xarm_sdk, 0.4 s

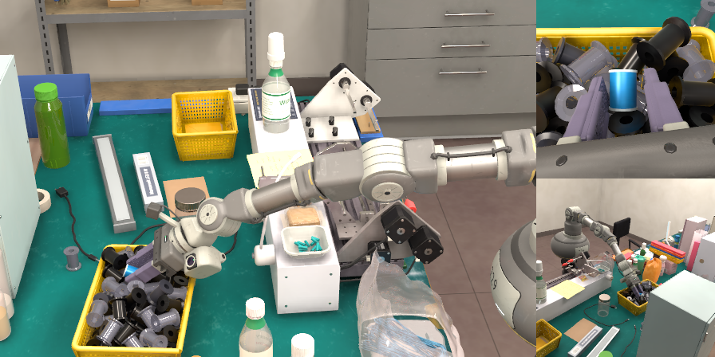R 870 -116 99, 79 -8 -61, 1 -99 14, 38. Camera 666 1328 1205, -4 -85 -53, -100 5 -1
arm.set_servo_cartesian([870.4, -116.4, 99.3, 167.1, -51.0, 10.7])
arm.set_gripper_position(339)

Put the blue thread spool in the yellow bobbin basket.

arm.set_servo_cartesian([869.9, -116.4, 112.6, 167.2, -51.0, 11.7])
